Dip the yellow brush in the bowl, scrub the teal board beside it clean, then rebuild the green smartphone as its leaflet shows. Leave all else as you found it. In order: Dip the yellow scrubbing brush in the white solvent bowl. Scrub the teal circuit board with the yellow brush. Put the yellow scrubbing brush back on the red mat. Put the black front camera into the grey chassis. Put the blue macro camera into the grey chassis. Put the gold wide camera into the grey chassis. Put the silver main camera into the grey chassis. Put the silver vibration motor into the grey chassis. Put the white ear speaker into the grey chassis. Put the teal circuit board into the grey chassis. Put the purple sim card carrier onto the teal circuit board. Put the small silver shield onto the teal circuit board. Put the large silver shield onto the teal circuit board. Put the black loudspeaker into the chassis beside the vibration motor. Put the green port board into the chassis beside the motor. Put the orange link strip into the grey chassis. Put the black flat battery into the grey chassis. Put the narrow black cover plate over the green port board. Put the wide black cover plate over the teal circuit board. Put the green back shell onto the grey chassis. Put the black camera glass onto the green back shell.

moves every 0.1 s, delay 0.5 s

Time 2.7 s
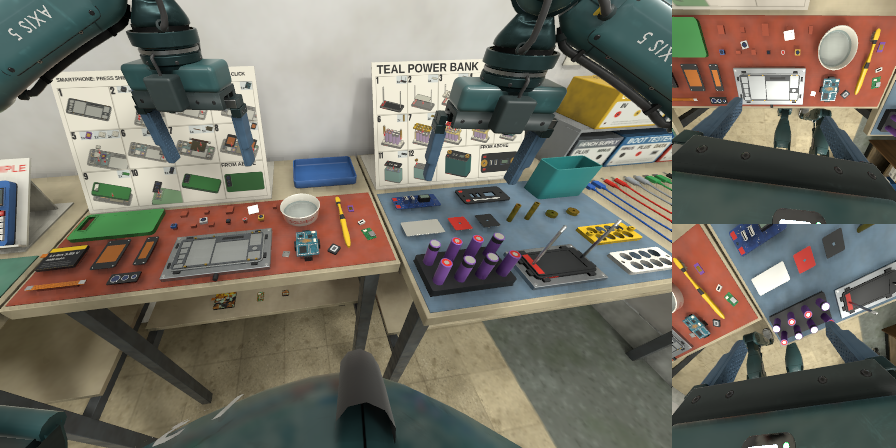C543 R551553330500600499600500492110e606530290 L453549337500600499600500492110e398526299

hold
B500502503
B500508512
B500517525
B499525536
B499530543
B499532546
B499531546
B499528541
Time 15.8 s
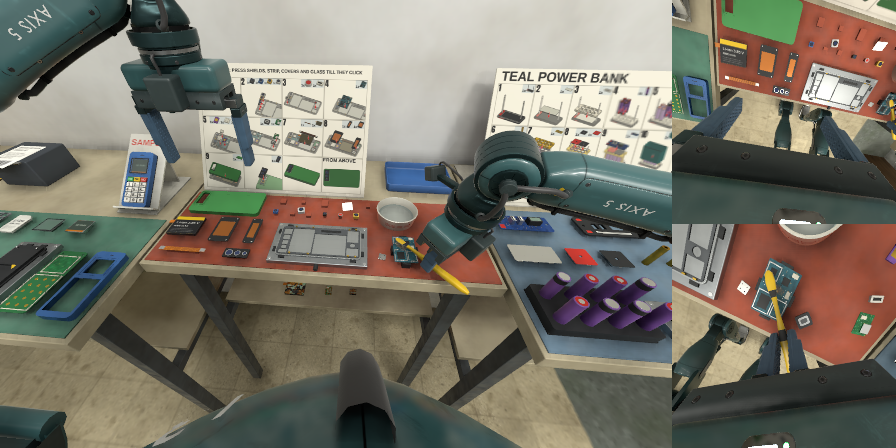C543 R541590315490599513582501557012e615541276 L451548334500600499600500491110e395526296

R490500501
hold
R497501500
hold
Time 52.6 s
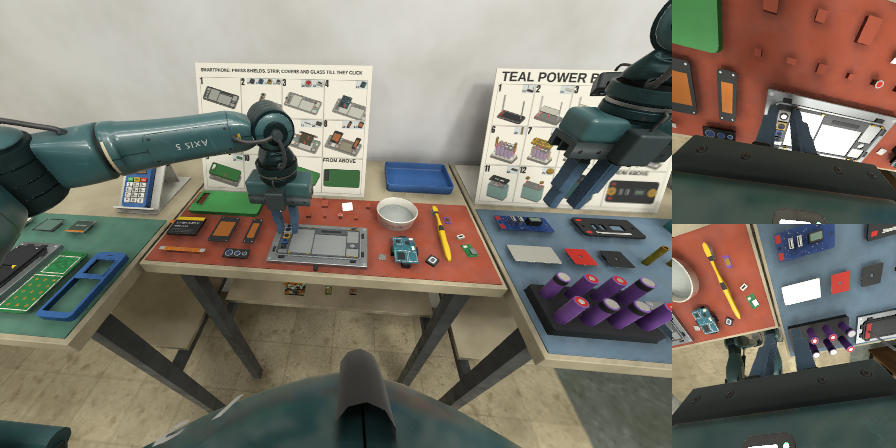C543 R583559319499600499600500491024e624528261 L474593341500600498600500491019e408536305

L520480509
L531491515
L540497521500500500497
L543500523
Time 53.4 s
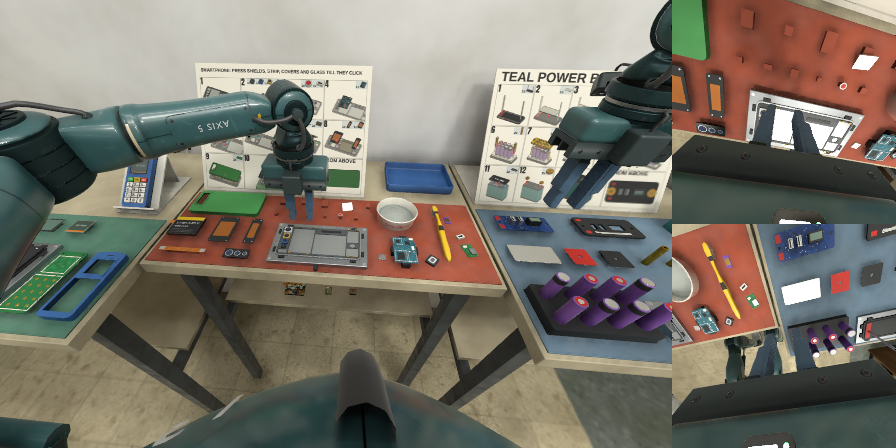C543 R583559319499600499600500491024e624528261 L485587347500600498600500491023e421533310

L505509503
hold
hold
hold
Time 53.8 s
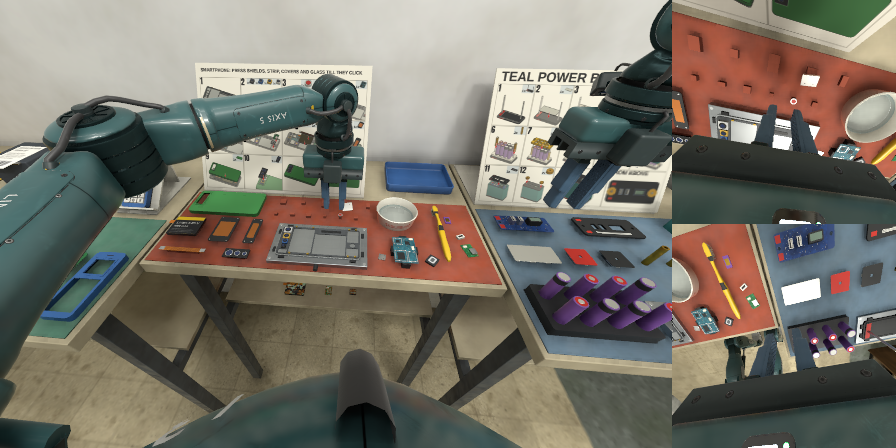C542 R585558325499600499600500493024e627528268 L502587358500600498600500493021e441533316

hold
hold
hold
L500505500500501500495
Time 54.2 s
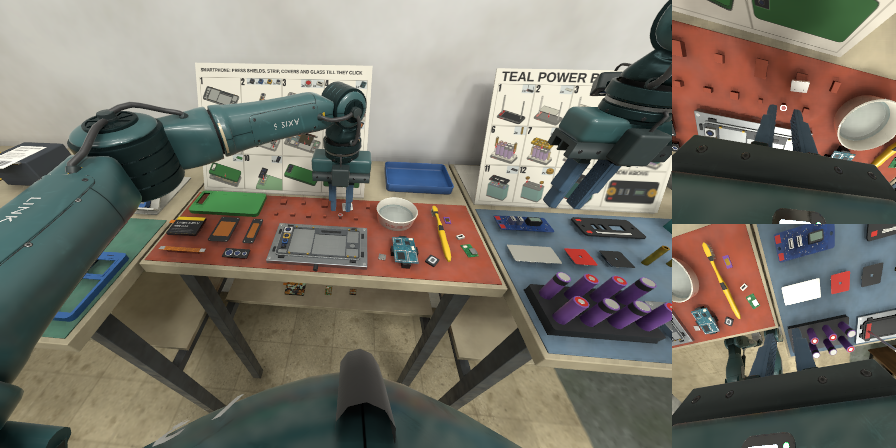C542 R585558325499600499600500493024e627528268 L503589359500600498600500493021e442535316

L500509500
L499512500
L499510500
L499507500
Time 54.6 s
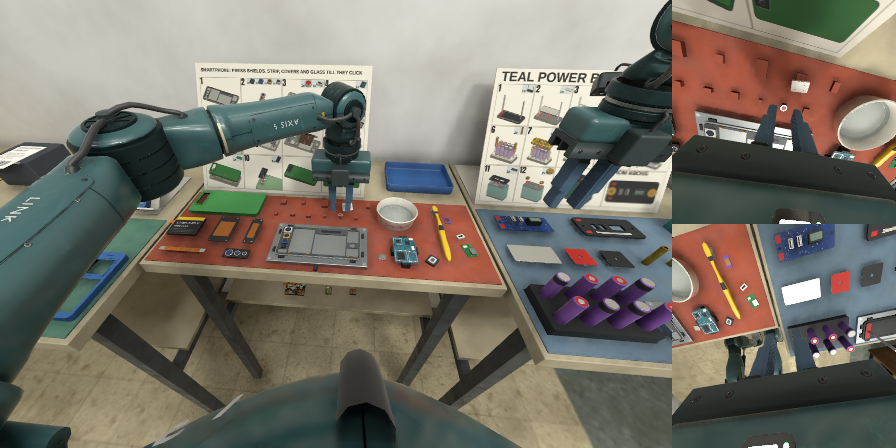C543 R583559319499600499600501491024e624528261 L501590355500600499600500491021e440535313

hold
hold
hold
L500500500500500500494
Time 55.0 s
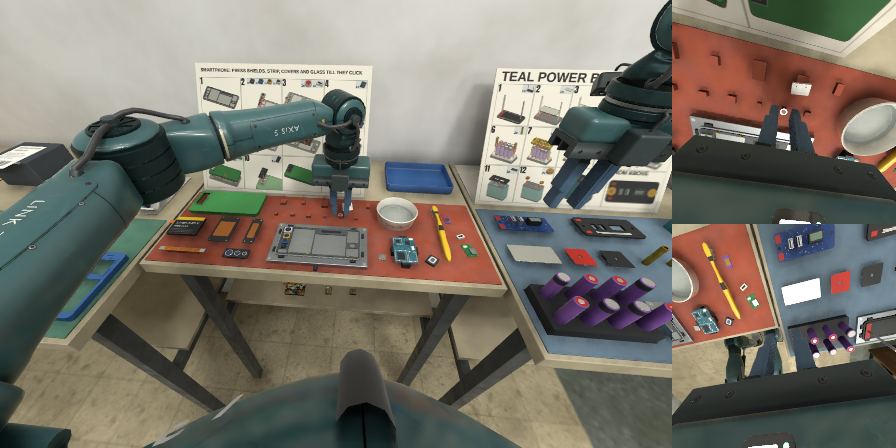C542 R585558325499600499600501493024e627528268 L503593359500600499600500492016e442537316

hold
hold
hold
hold
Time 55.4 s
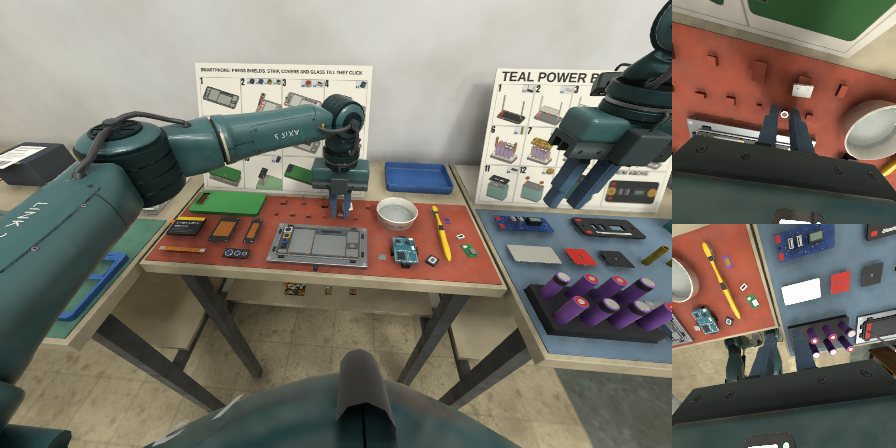C543 R583559319499600499600501491024e624528261 L501594355500600499600500490016e439537313

hold
hold
L500500500500500499503
L500500500500500499503
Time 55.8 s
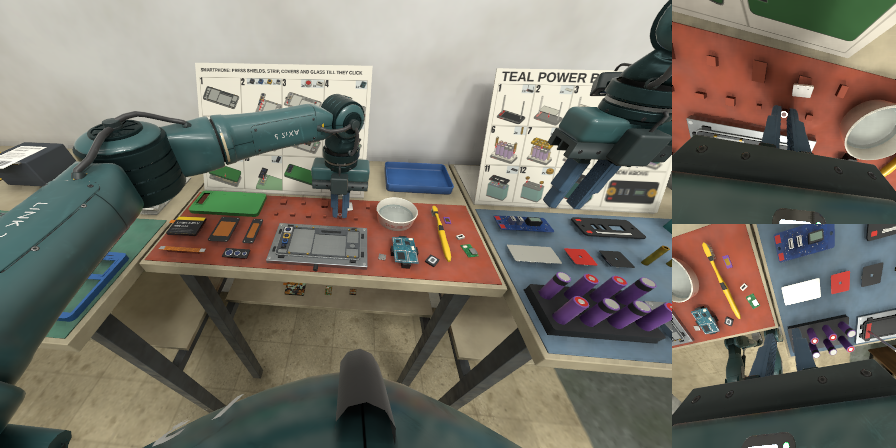C543 R583559319499600499600501491024e624528261 L501594355500600499600500490010e439537313

L500500500500500500497
hold
hold
hold
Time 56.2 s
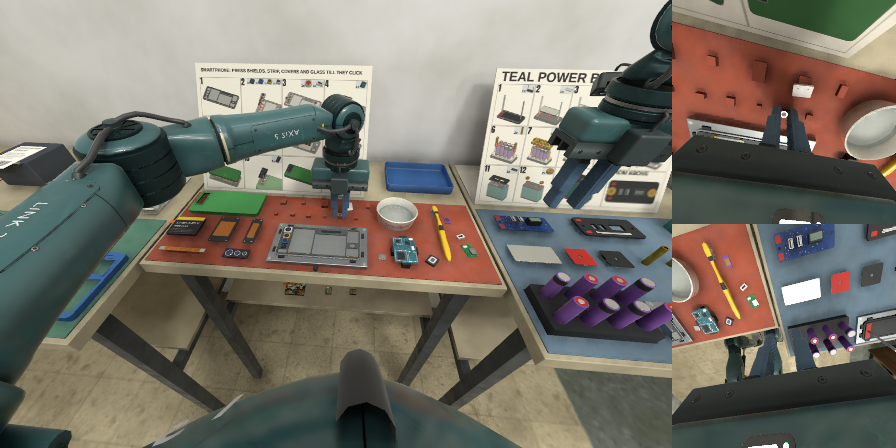C543 R583559319499600499600501491024e624528261 L501594355500600499600500490012e439537313

hold
L501490499
L501480496
L504480484
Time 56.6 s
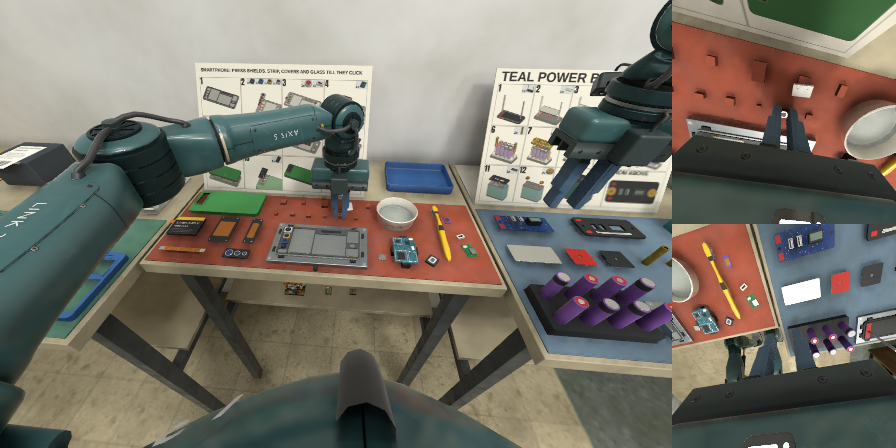C542 R585558325499600499600501493024e627528268 L503594359500600499600500492009e442537316

L506487471e491488499
L510494460
L510498457
L509501461
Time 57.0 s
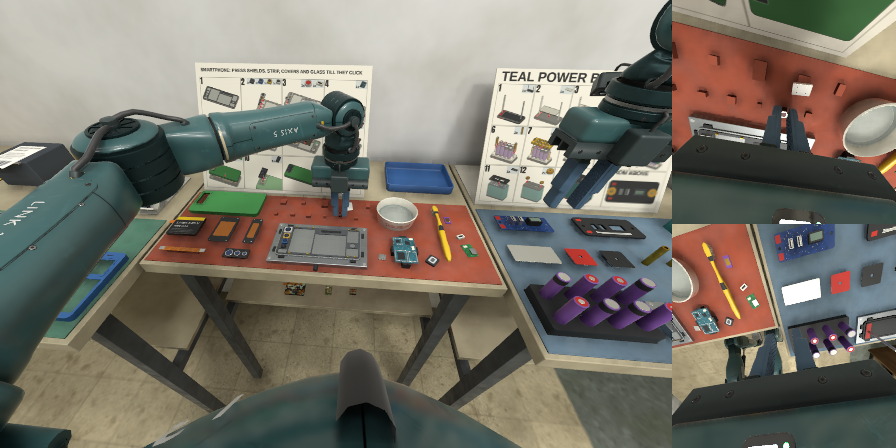C543 R583559319499600499600501491024e624528261 L501590354500600499600499490009e439535313

L507503470
L505508481
L503512489
L501510496
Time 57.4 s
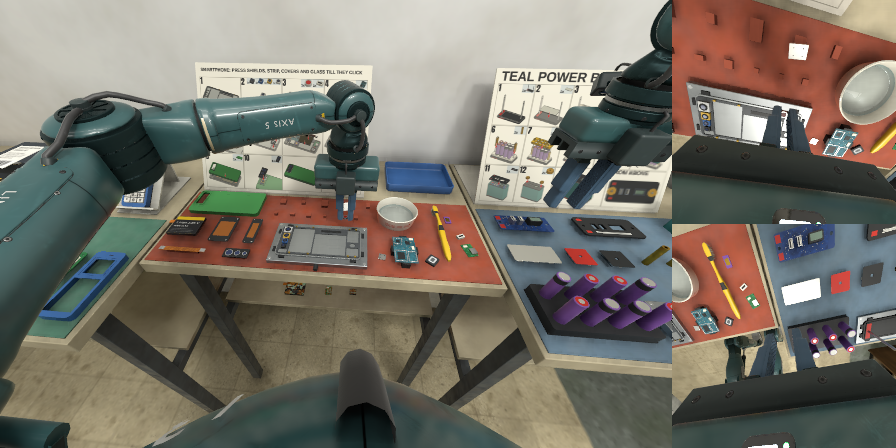C543 R583559319499600499600501491024e624528261 L505587339500600499600500490009e435532313

hold
L500500500
hold
hold
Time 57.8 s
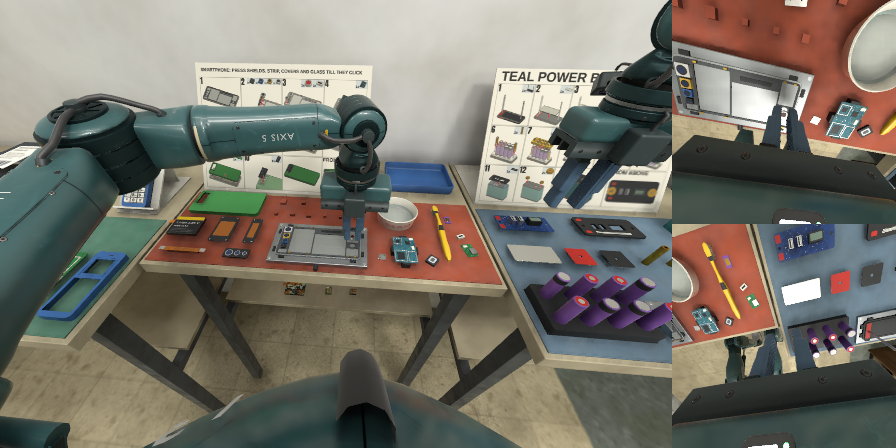C542 R585558325499600499600501493024e627528268 L509589334500600499600500492009e437533315

hold
hold
hold
L500502500500499502500
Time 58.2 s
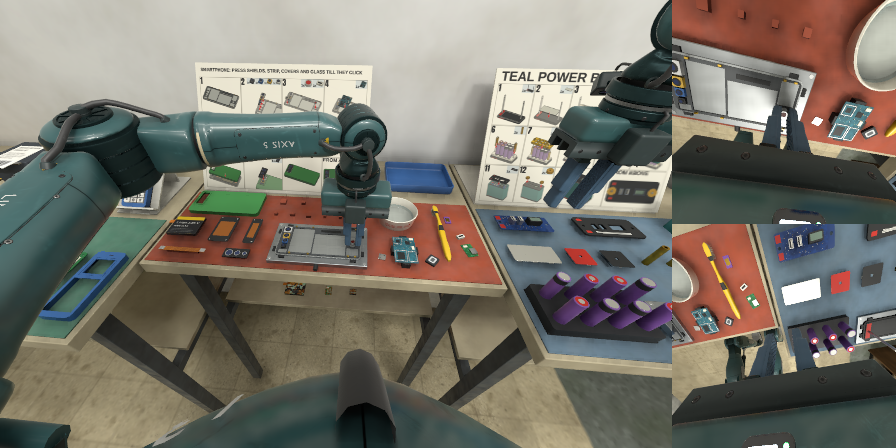C543 R583559319499600499600500491024e624528261 L507591330500600498600500490009e434533313

L500505500500499503500
L500506500
L500505500500500501500
L500503500
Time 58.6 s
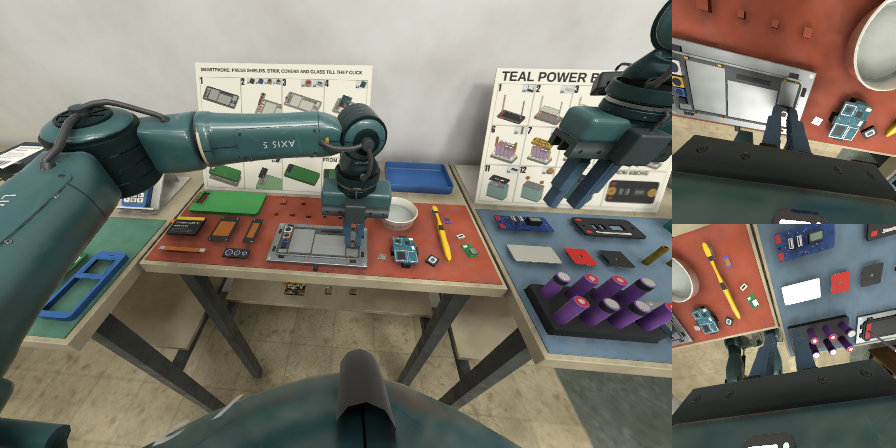C543 R583559319499600499600500491024e624528261 L507591330500600498600500490009e434533313

hold
hold
hold
hold
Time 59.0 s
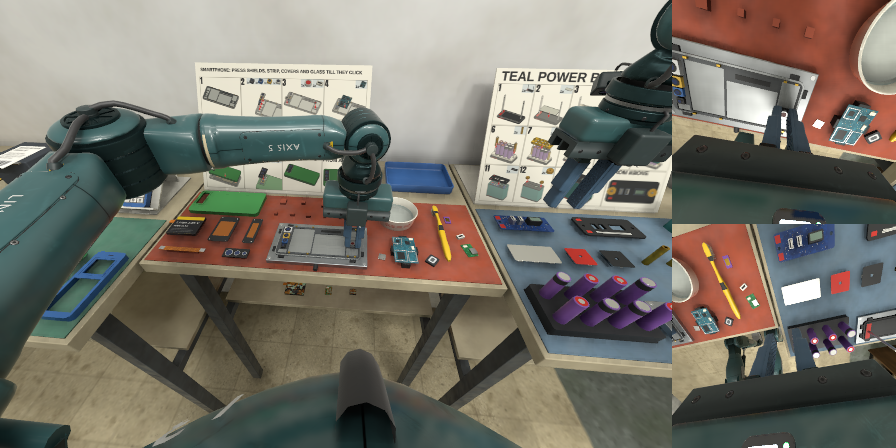C542 R585558325499600499600500493024e627528268 L509592334497600498600503493009e438534316

hold
L500502500500500500504
hold
hold
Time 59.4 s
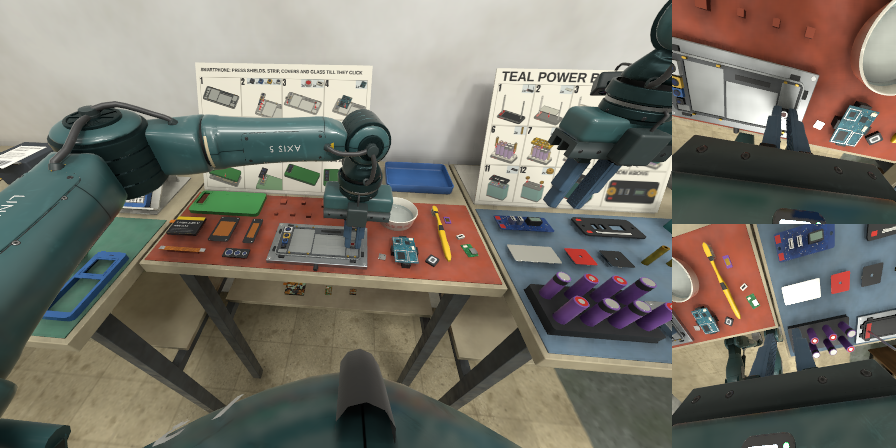C543 R583559319499600499600500491024e624528261 L507593330497600499600503491009e436534313

hold
hold
hold
R494509507500496500503 L501490500
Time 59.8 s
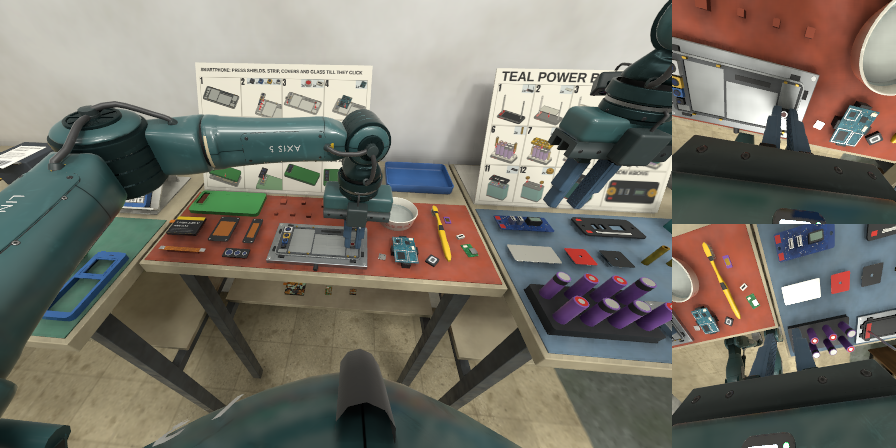C543 R583559319499600499600500491024e624528261 L507593330497600499600503491013e436534313

R487519515500491500500 L500478500
R481529522500487500500 L493470500
R477534526500484500500 L483471500
R474537527500482500500 L468480501
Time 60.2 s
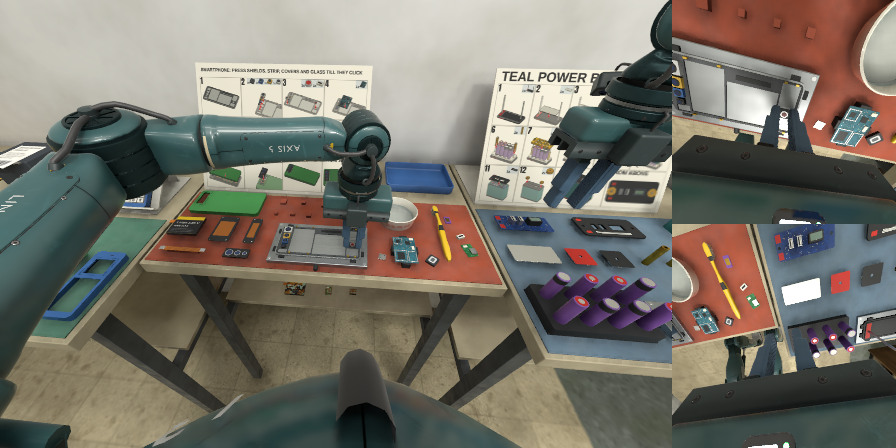C543 R583559319499600499600500491024e624528261 L507593330497600499600503491013e436534313

R474537528500482500500 L456488503
R477535526501483500500 L448492503
R480531522501484500500 L448492503499500499500
R487526515501490500500 L448491502
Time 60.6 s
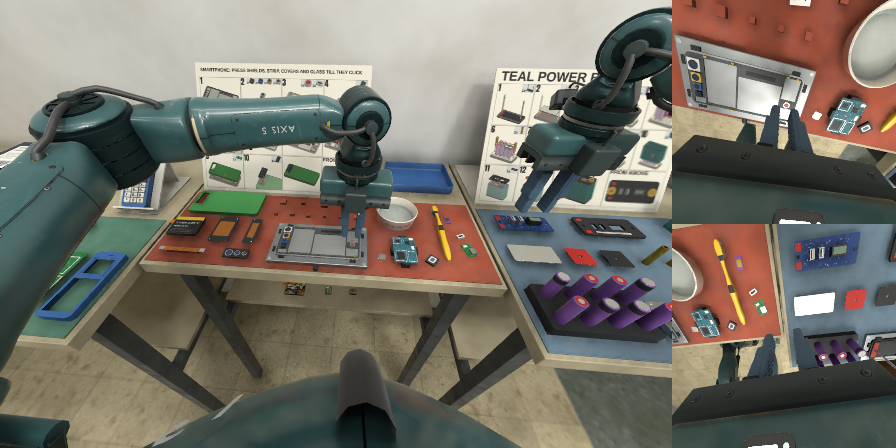C542 R578569333499600498599501510027e623531275 L506582334497600499600503493013e435529315

R493521508 L447492502500500500500
R498512503 L447492502e459498477
L447492502500500500500e462497475
L448492502
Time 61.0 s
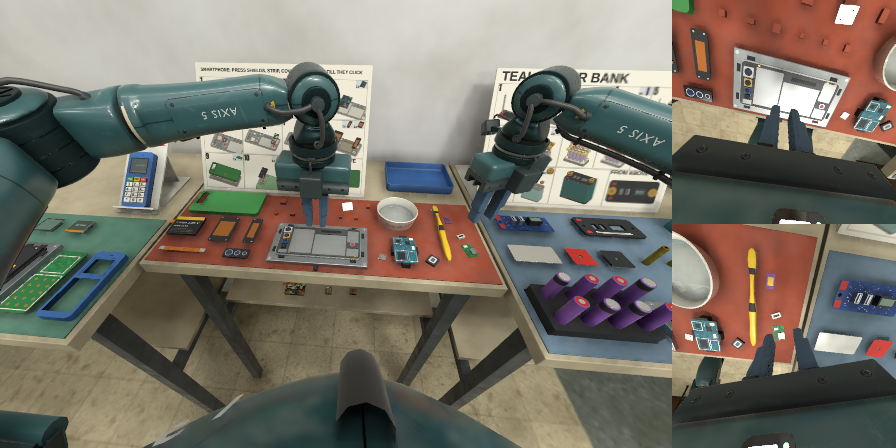C543 R566584338500600498594501533027e612537279 L484578331498600498600502491013e415528307

R500500500 L447492502
L447492502
L447492503500500500500
L447492503
